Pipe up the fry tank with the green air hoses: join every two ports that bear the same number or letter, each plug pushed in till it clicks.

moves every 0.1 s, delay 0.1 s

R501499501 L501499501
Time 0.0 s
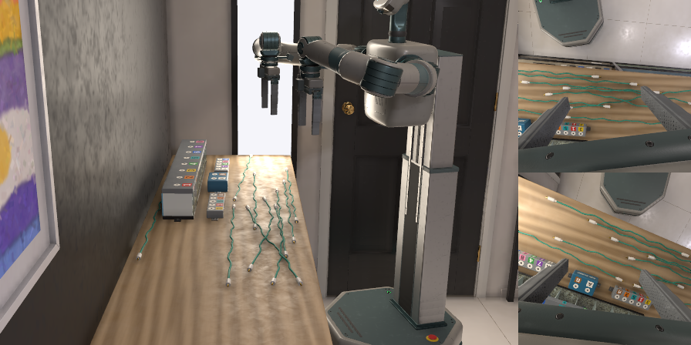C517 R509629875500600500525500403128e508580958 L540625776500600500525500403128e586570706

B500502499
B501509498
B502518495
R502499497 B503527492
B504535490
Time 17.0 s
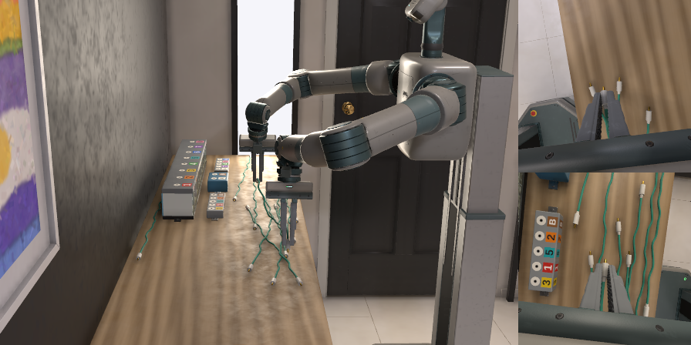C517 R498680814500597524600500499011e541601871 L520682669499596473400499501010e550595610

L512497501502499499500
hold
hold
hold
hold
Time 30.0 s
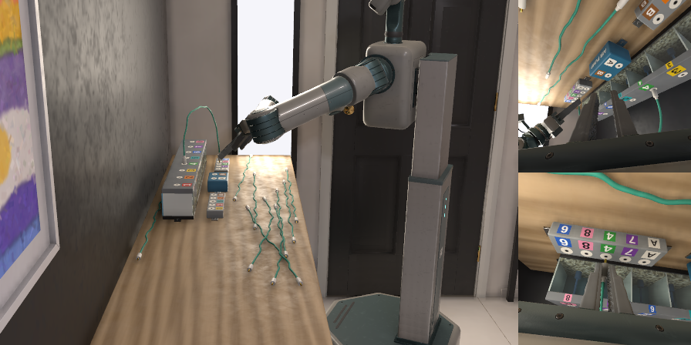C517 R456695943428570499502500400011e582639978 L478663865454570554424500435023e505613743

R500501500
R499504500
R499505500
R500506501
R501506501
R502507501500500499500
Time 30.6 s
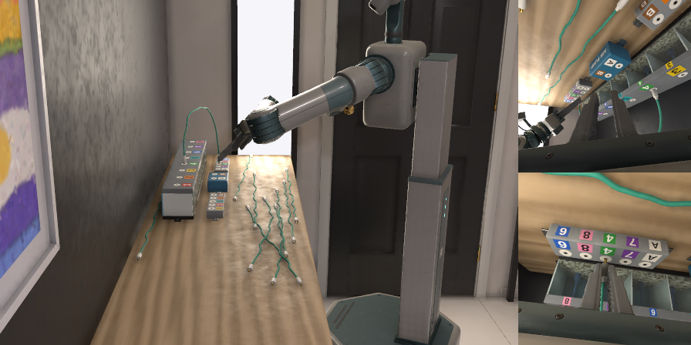C517 R455696943428570499502500400011e581639977 L478663865454570554424500435023e505613743

hold
hold
R502505501
hold
hold
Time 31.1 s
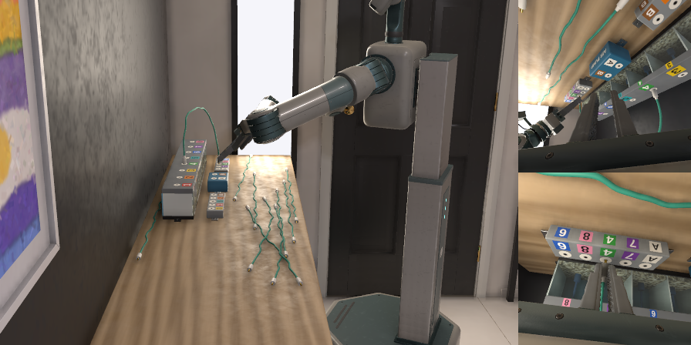C517 R455697943428570499502500400011e581640976 L478663864454570554424500435023e505613743

hold
R503509501500501498500
R503514502500501497500
R504518503500501496500
R505522503500500495500
R506525504500501494500
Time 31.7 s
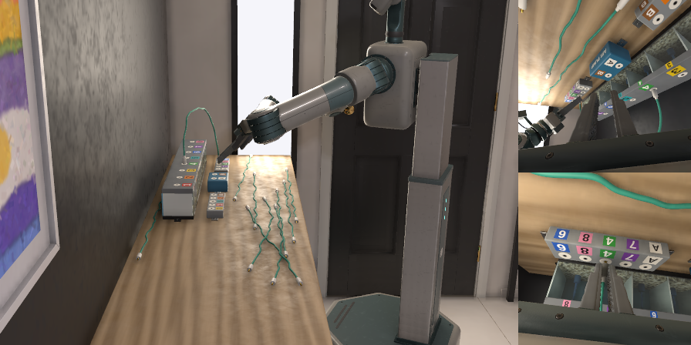C517 R455698943428570499501500400011e581640976 L478663864454570554424500435023e505613743

R507529505500501493500
R508534505501501492500
R508537506501501491500
R509537506
R508531505
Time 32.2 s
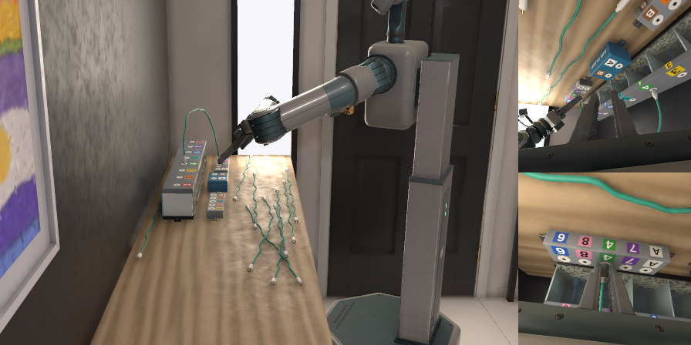C517 R455699943429570499502500400012e581641975 L478663864454570554424500435023e505613744

R506524504500501493500
R505516503500501496500e497499499
R503507501500500498500
R501499500500500500500
R501498500
hold
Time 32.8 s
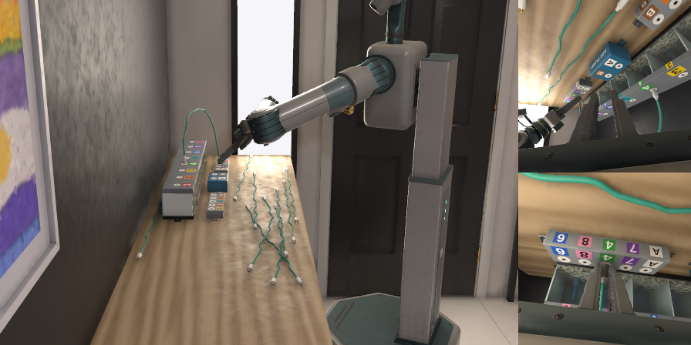C517 R455699943428570498502500400012e581640976 L478664865454570554424501435023e505613744

R501497500
hold
hold
hold
R501497500500500500510 L502502500498501499500
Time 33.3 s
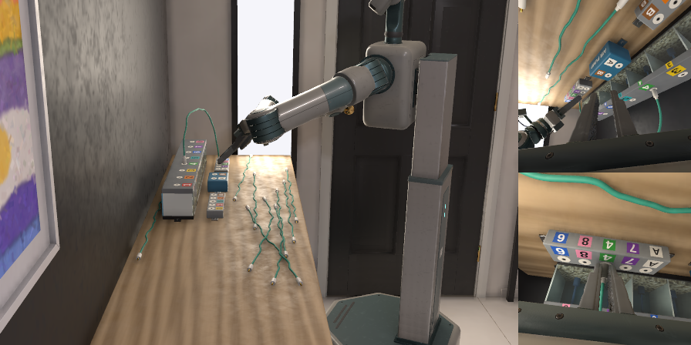C517 R455699943429570499502500400012e581640976 L478663865454570554424500435023e505613743

L502505500495503497500
R504497500 L503510499491506494500
R507495501 L503515498487509491500
R512490501 L503518497484510489500
R517485500500499499500 L504519497482511488500
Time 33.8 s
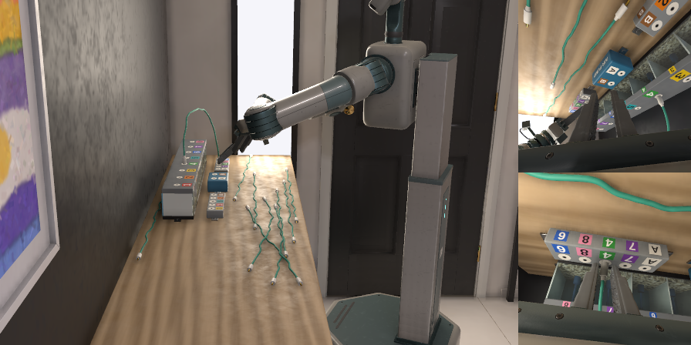C517 R455698943429570499502500400022e582640977 L478666864461577550421500439023e503611745

R521481499500496496500 L505519496481512488500
R522479498501492492500 L504519496481512488500e482487531
R522479498501488488500 L504519494480512489500e482488534
R522480497501485485500 L503519494480512490500
R522480498502483484500 L503519494479512490500
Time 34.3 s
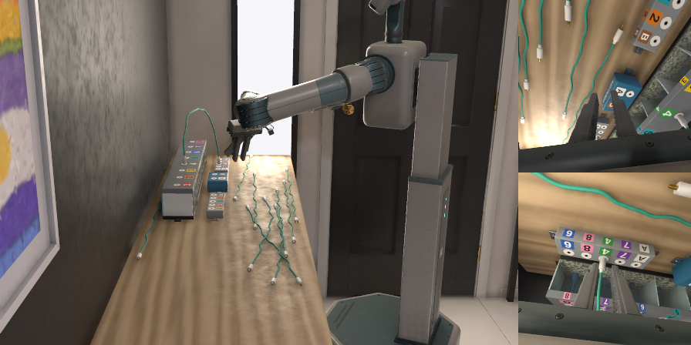C517 R463691943435576494510501401022e584634983 L479675862484594531411500454023e497605756

R523479498503482483500 L502518494479512491500
R523479498504482483500 L502517494478512492500
R523479499505482482500 L502517493478513493500
R523479499506482483500 L502517493478512494500
R523480500506482483500 L501517492478512495500
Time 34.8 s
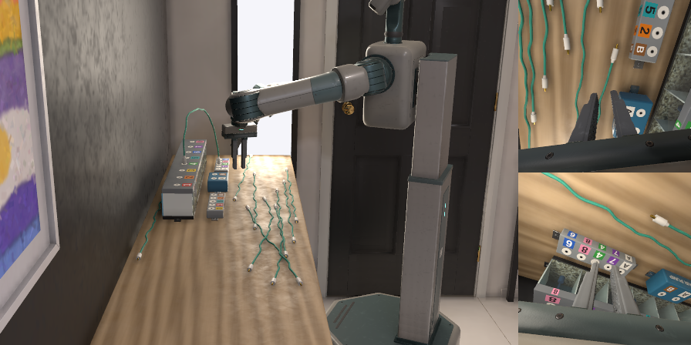C517 R472683942457589485534501406022e579619987 L480683860499600503404500470023e490604772

R521485504507483484500 L500516492478512496500
R519490510508483484500 L499515492477512496500
R516499517509483484500 L499515492477512497500
R514505523510482485500e477483485 L499514493477512498500
R512509526510482485500 L498514493477512499500
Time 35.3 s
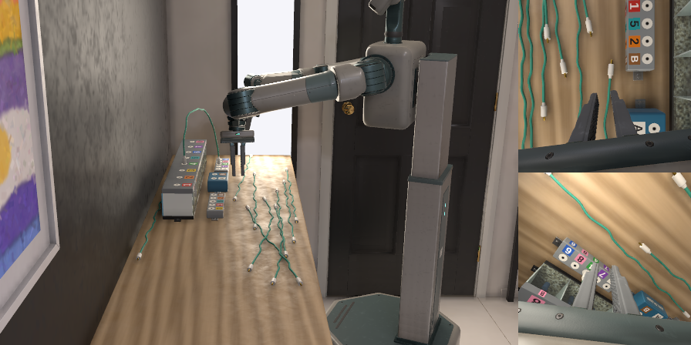C517 R479679945479597487554501416022e572610985 L479690857504597475401500485023e487605791

R512510528511483486500 L498514493477512499500
R512510528512483487500 L498513493478512500500e506508553
R511510529513483488500 L498512494479512500500e507503553
R510510529514483488500 L498509495483510501500e507501545
R510510530514483489500 L498506497488507501500e506499535
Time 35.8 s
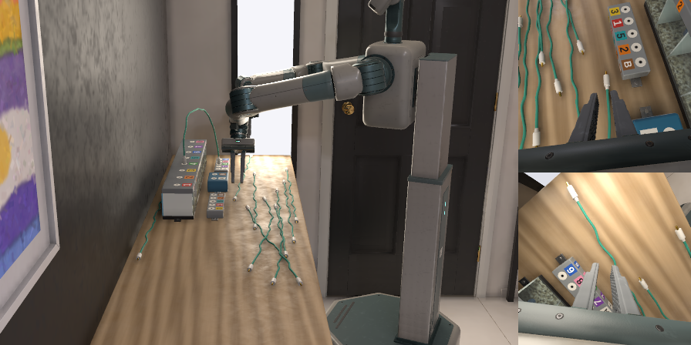C517 R483683957502600502575500434022e565605979 L478696854498583444400500504023e488607812

R509509530515483490500 L499502498493504501500e504498521
R509509530515482490500 L500500498497502501500
R508510528516482491500
R507512526516483492500 L501500499
R507513525516483493500
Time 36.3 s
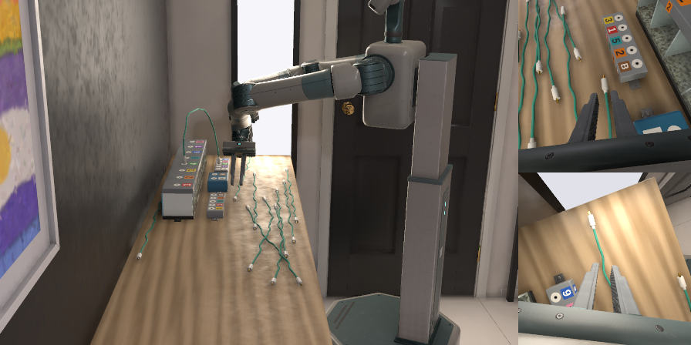C517 R486688968512597522588500452022e560604974 L477697853494577437400500509023e490606820

R506514524517483493500
R505513524517483494500 L501499500
R504513522517482495500
R503512521517483496500
R503512520516484497500
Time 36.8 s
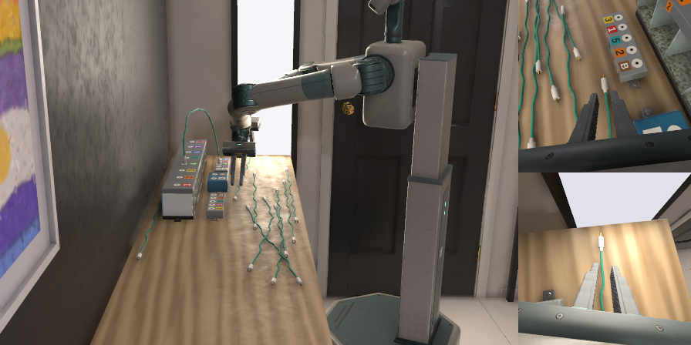C517 R488694979511587549597500477022e558606970 L477697854494578437400500509023e490606820

R503509517513487498500
R502506512509490499500
R502503507
R501501503503497500500
hold
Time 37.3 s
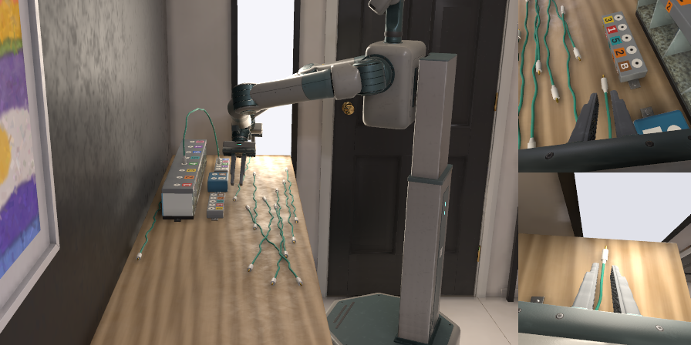C517 R489697985505578562600500492022e558608970 L477697854494578437400500509023e490606820

hold
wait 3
L501500499
hold
hold
R502503507502501500500 L500503492498500500500
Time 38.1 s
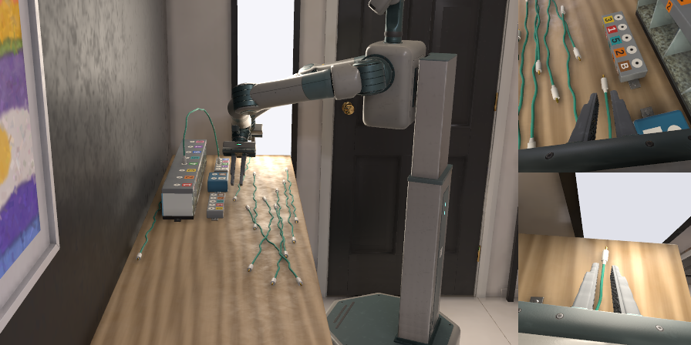C517 R488698985504578563600500493022e558608970 L477698853494578437400500509023e490606820

R503508515504502500500 L499508484496500501500
R504514525507502499500 L498515474493499501500
R504518531508502499500e494517485 L497519469492499501500
R503519527507502499500 L497520473493500501500
R502517519505501500500 L499518480
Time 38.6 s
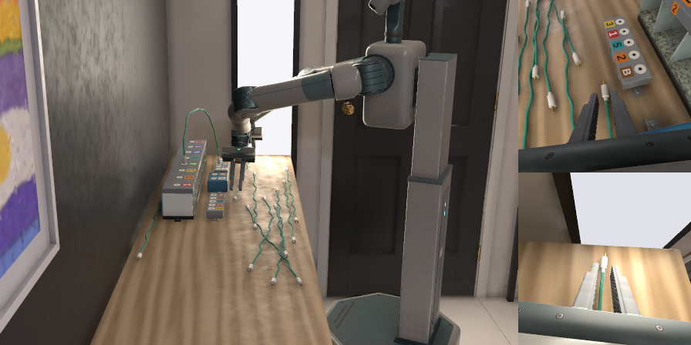C517 R489702992507574567600500491022e558612968 L477702847494574433400500508023e490609819

R502514510 L499514489
R502510505 L500510494499500500500
hold
hold
R501500500
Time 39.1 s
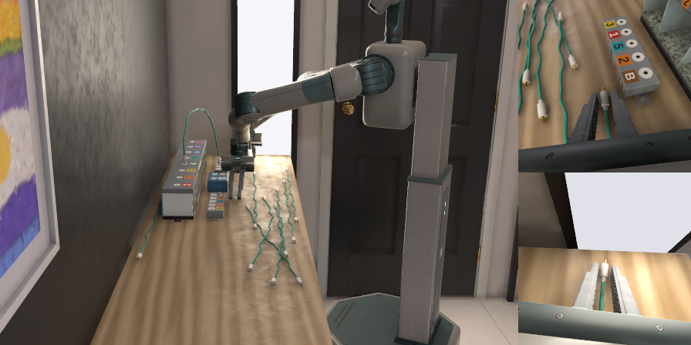C517 R489707997507571570599500490022e557616965 L476707842494571429400500508023e491614818

R501500500
hold
hold
R501500500500500500478 L501501500500500500478
hold
hold
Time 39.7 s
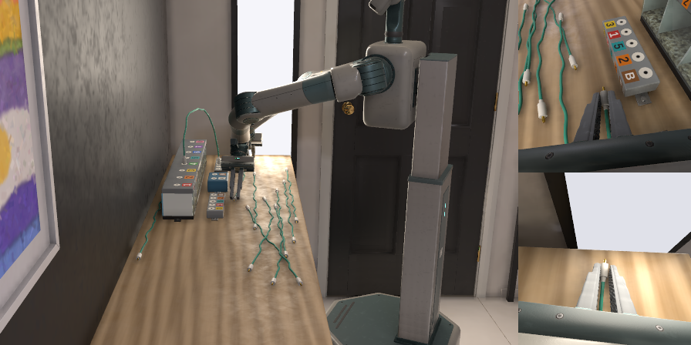C517 R489708997507571570599500490016e557616964 L476707842494570429400500508014e491614819

hold
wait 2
R501496498499500500500 L501497500502500500500
R501491497497500501500 L502492502504500500500
R501481496490500501500 L502481503510500499500
R501470495484500502500 L502470505517500499500e487470463
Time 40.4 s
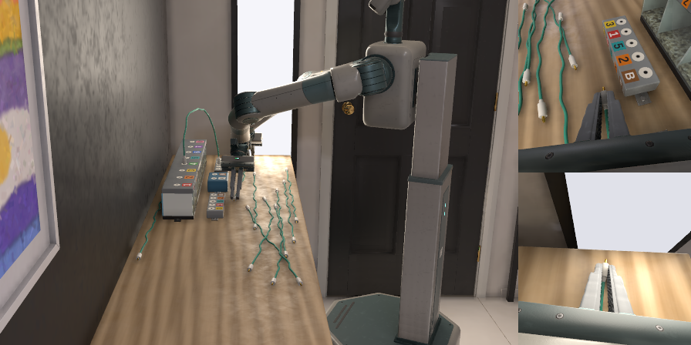C517 R489707997507571570599500490011e557616965 L476707842494571430400500509010e491613818

R501459495478500503500 L502460505522500498500e486463450
R501455493476501503500 L502456506524498498500e489464443
R501460493476506504500 L503460505522494498500e493470449
R501469493478511504500 L503467505520489499500e497480455
R501477494480514504500 L503473504517485499500e500487460
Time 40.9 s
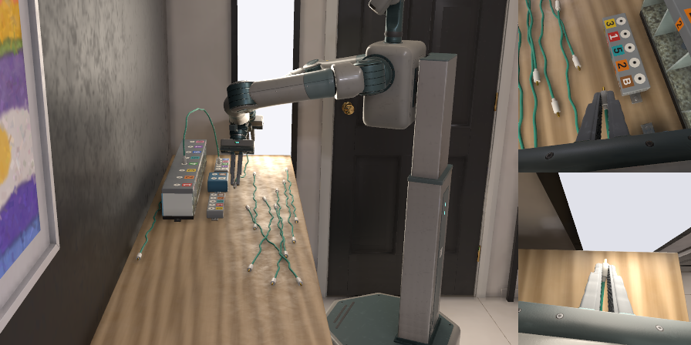C517 R489693995505588548599500488011e564603979 L476693844496588452400499507010e486600799

R501479495482516504500 L502476506516483500500e501489465
R501481493483516505500 L503478509516482501500
R500483490483517505500 L503480513516482502500
R499488486483517506500 L504483519516483502500
R496494481483517507500 L503485524516483503500
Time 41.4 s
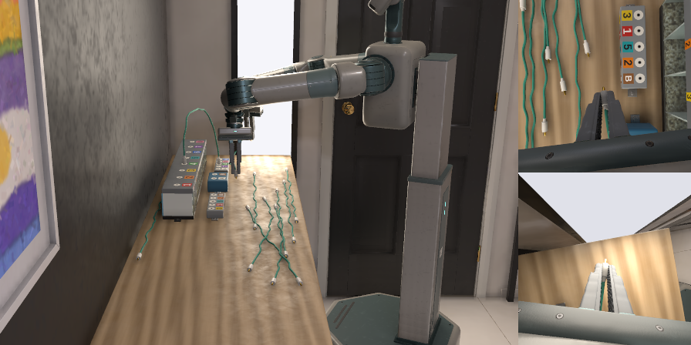C517 R489685992507597522594500467011e568600984 L477684847503596474401499484010e487595784

R495500477484517508500 L503487527516483504500
R493503475484517509500 L503487529516482505500
R493504473485517510500 L503488529515483506500
R492504472485516511500e514512509 L503487530515483506500
R492503473485516512500 L502488529515483507500
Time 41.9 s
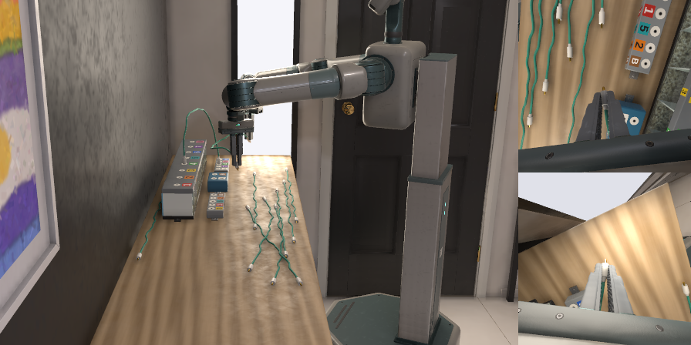C517 R487685984499600499584500445011e572603987 L478678858501600496408499460010e488595777

R491503474485516512500 L502489530515483508500
R491503474486517513500 L501491529514483509500
R490502474487517513500 L501491530514482509500
R491503475488517514500 L501492530513482510500
R490502476488517514500 L501493530512483511500e499509512
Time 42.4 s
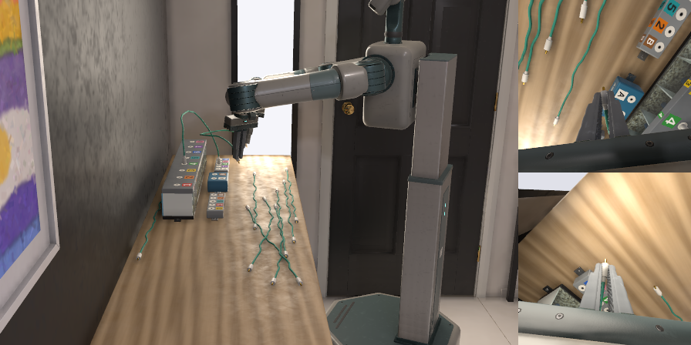C517 R483686973480596482569500428011e581609992 L478674870488598514421499439010e488597776

R488503479489517515500 L500494530512483512500e498508517
R485504483489516516500 L500493530511483512500e498511520
R481506488490516516500 L500493529511483512500e498512523
R478506492491516517500 L500492528510483513500e499516528
R477507495492517517500 L500493528510483513500e500518532
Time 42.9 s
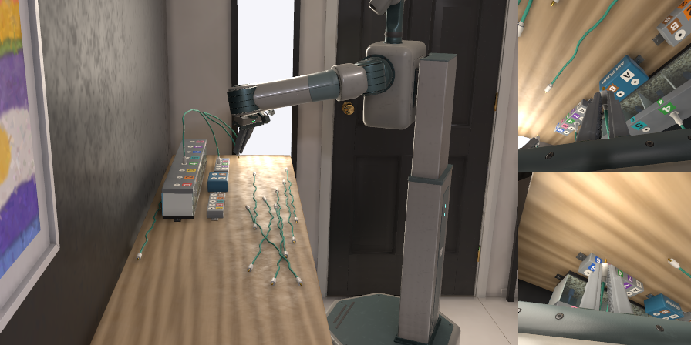C517 R477688965456586475550500413011e590617996 L478672882468592524438499422010e488601782

R476507497493516517500 L499492527509482514500e500518537
R474507497495514515500 L499492527509482514500e501517541
R471507496496511512500 L500492526508483515500
R467507495498507508500 L500492525507483515500
R466506495499504504500 L500492522506484514500
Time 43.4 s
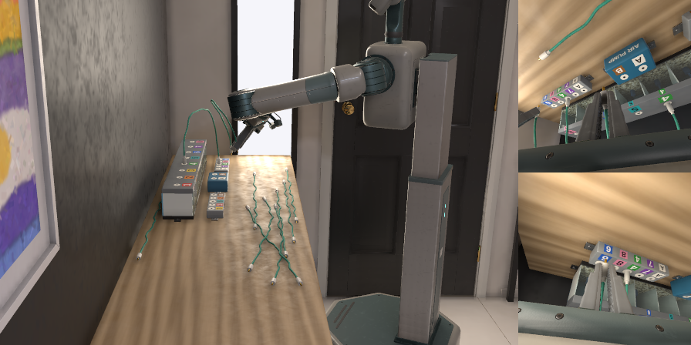C517 R467692964435573479531500405011e593626994 L477669894446580524459500409010e488607797

R470504495500502502500 L500493517504487511500
R478502496 L501494512503491508500
R488501497 L501496507502495505500
hold
hold
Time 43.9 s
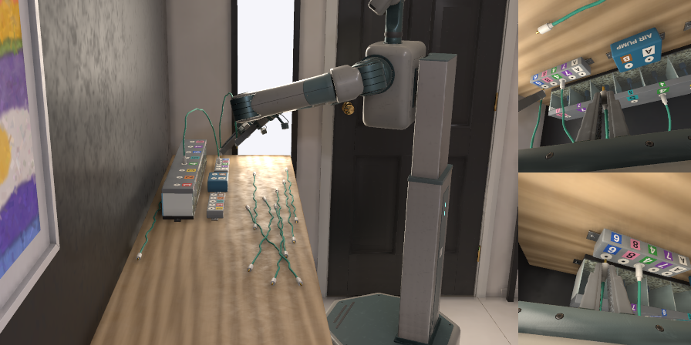C517 R455694962431570480527500404011e585629987 L476667901431570518475500403010e490612811

L501499499
hold
hold
hold
hold
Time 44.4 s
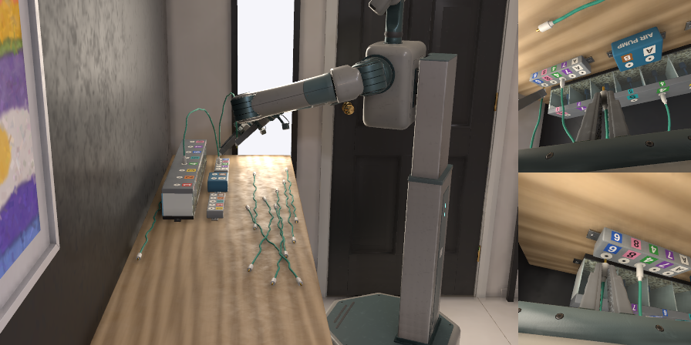C517 R455694962431570480527500404011e584629986 L477667901430569518476500403010e490613812

hold
R501498498
hold
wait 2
R500502498
R499504498
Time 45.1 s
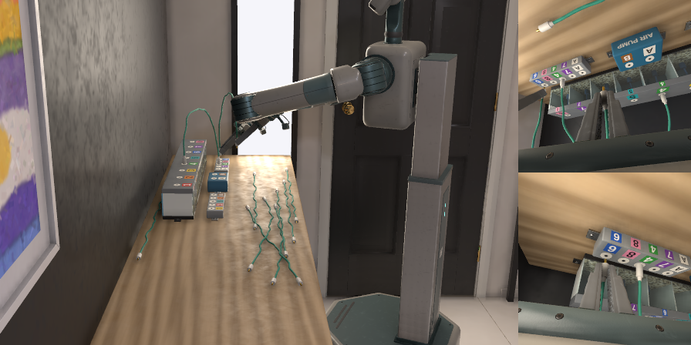C517 R455694962431570480527500404011e584629986 L477667901430569518476500403010e490613812

R499506498
R500506499
R501506499501500499500
R502506499
R503507500e494499496
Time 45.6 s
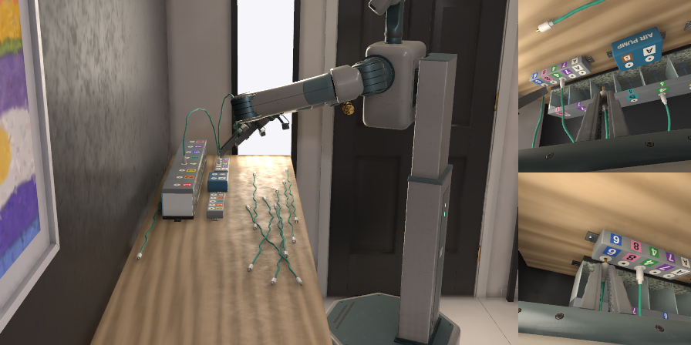C517 R454696962431570480527500404011e584630985 L477667901430569518476500403010e490613812

hold
hold
hold
hold
hold
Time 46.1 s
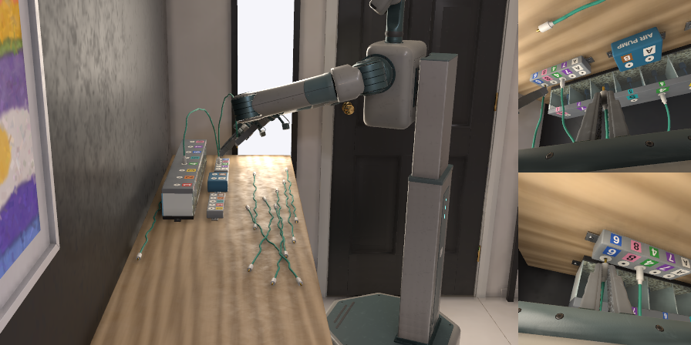C517 R454696962431569480527500404011e583629985 L477667901430569518475500403010e490612812

R503502500501500497500
R503498500501500496500
R503497500
hold
R502498499
R502500499
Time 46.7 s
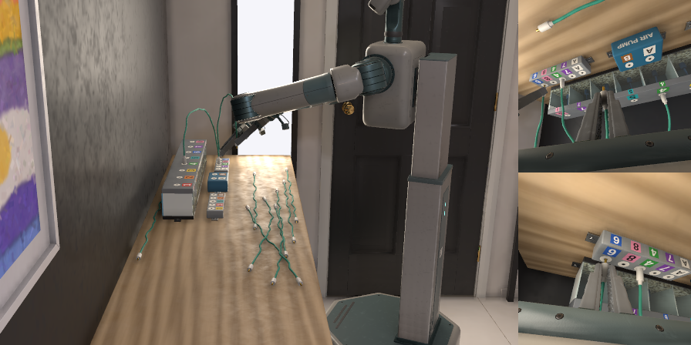C517 R455696962433572481527500404011e583628985 L476667901430570518476500403010e490612812

R502504499
R502506499500500499500
hold
hold
hold
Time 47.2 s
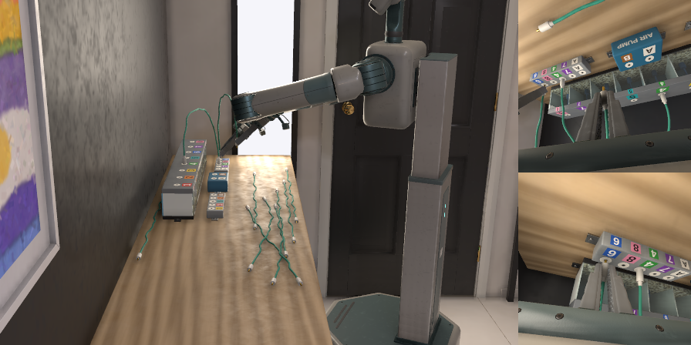C517 R455697962433572481527500404011e583629985 L477667901430569518476500403010e490612812

R502504499
R502505499
R503509499501500498500
R503513500501500497500
R504518500501500496500
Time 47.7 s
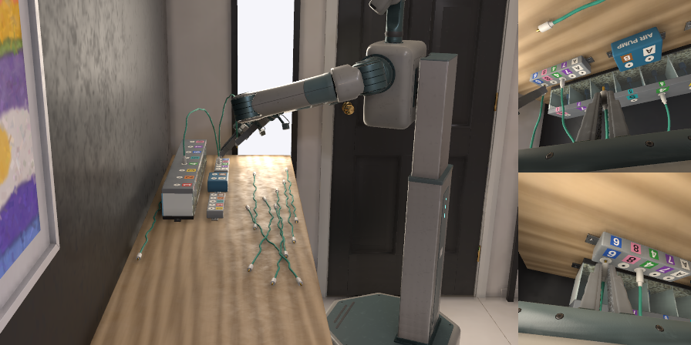C517 R455697962433572481527500404011e583629985 L477667901430569518476500403010e490612812

R505521500501500495500
R506525500502501494500
R507529501502500493500
R508533501502500492500
R509536501502500492500
